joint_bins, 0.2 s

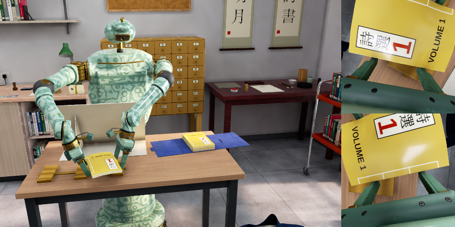R joints 92 32 -116 61 -75 70 -103, 569 -216 63, -6 35 -94, 98 18 0, 91. L joints 97 -5 -127 58 -69 49 -43, 544 -72 63, 6 -32 -94, -98 -19 1, 91. Torso joints 351. Base. Camera 1767 -121 672, -93 22 -30, 24 97 -1

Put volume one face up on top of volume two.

128 128 128 128 128 128 129 211 128 129 128 129 128 128 128 211 128 129 130 129
